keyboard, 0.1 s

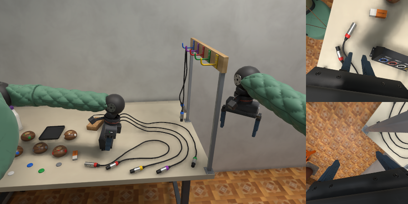R 330 442 680, 0 100 0, -82 0 57, 110. L -215 571 752, -23 97 -6, -19 2 98, 28. Camera 644, -1 43 90, 100 1 0

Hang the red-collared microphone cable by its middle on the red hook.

L> d22 w11 e2 l1
